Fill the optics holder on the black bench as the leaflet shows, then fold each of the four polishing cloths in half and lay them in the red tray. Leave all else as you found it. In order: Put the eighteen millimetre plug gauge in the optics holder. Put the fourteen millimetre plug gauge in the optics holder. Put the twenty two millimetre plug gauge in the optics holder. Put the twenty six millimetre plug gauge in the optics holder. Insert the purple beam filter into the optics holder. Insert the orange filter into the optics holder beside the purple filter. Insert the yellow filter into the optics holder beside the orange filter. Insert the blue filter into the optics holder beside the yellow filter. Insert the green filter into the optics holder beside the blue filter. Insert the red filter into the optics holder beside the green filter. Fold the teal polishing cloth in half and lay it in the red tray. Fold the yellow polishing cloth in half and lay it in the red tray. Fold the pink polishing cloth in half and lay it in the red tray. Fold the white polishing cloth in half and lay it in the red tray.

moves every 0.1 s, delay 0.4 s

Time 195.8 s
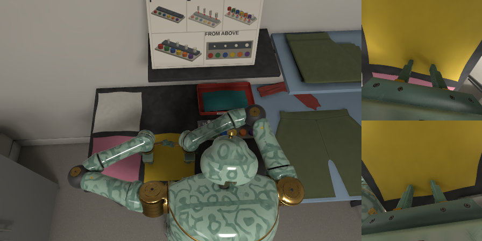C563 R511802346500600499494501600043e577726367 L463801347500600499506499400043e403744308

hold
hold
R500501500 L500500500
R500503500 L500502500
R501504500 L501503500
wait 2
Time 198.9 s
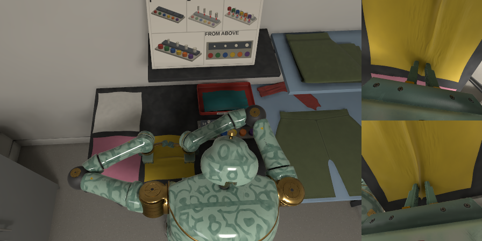C563 R511802346499600499494501600018e578727368 L463802347500600500506500400017e403744307

hold
R500501500 L500501500
R500502500 L500502500
L500503500
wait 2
R500502500500500500494 L500502500500500500493
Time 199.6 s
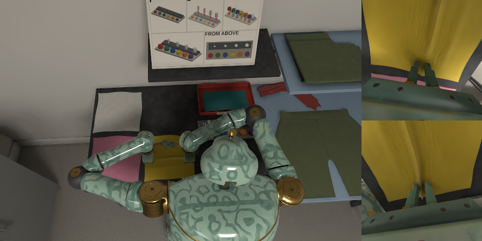C563 R511802346499600499494501600016e578727368 L463802347500600500506500400017e403744307

hold
hold
hold
R500502500500500500497 L500503500500500500497
hold
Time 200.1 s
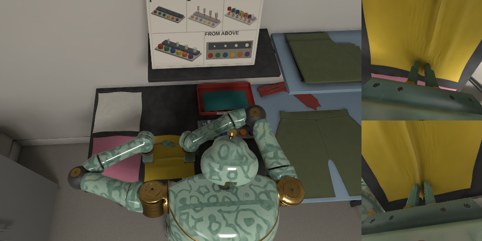C563 R511802346499600499494501600011e578727368 L463802347500600500506500400011e403744307

R500502501
hold
R500502501500500500497 L500502500500500500496
hold
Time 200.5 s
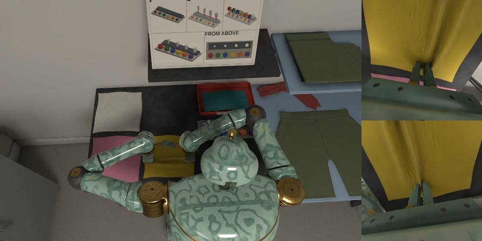C563 R511802346499600499494501600008e578727368 L463802347500600500506500400010e403744307

R500502501500500500503
hold
R500502501501500500495
hold
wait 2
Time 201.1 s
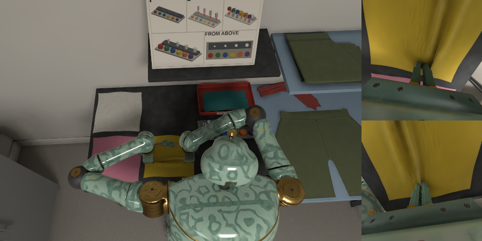C563 R511802346499600499494501600004e578727368 L463802347500600500506500400007e403744307

hold
hold
hold
hold
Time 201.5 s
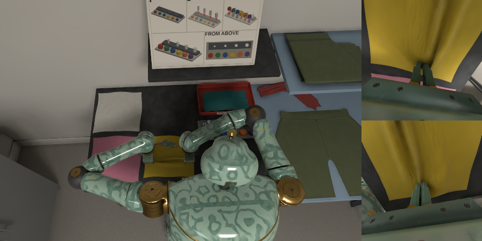C563 R511802346499600499494501600002e578727368 L463802347500600500506500400007e403744307

R501501502 L499500500500500500503
R501500501 L499497500500500500504
R500498501 L500492500
R500495500 L500488500500500500511
R500493500 L500486500
R500492500 L500486500500500500521
R500493500 L500489500
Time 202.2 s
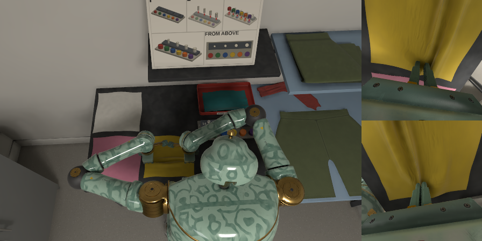C563 R511802346499600499494501600002e578727368 L463801347500600500506500400011e403744307

R501494499 L500494500
hold
hold
hold
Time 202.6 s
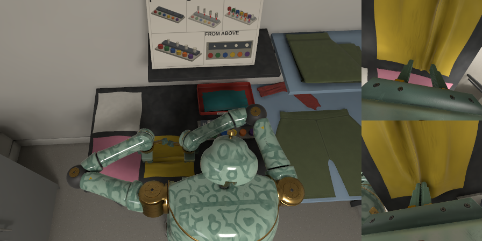C563 R511800346499600499494501600002e578725368 L463796347500600500506500400043e403742307

hold
R500498500 L500501499500500500490
R500496500 L500502499500500500478
R500493500 L501504499
R500493499 L501505500
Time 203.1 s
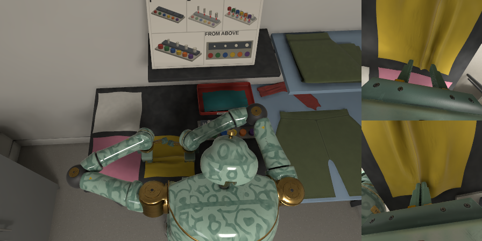C563 R511799346499600499494501600002e578724367 L463795347500600500507500400043e403741308

R500494499 L500506500
R500495499 L500505499
R500495500 L500504499
L500503500
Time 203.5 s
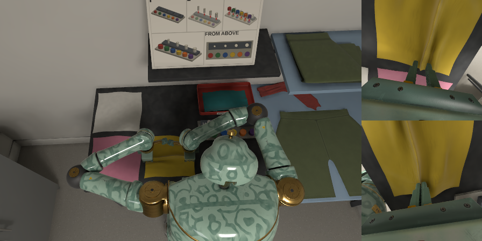C563 R511797346499600500494500600002e578723367 L463796347500600500506500400021e403742307

L500502500
R500499499
hold
hold
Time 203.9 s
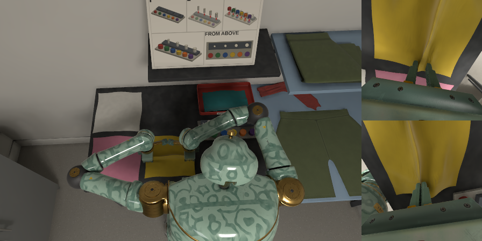C563 R511795346499600499494500600002e579721367 L463798347500600500507500400021e403743307

hold
L501501500
L501502501
L500503502
L500503501
L500502500
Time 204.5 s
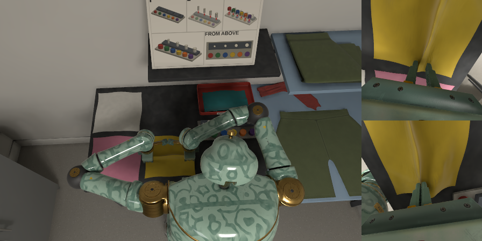C563 R511794346499600499494501600002e579721367 L463799347500600500506500400021e403743307

hold
hold
L500499500500500500493
hold
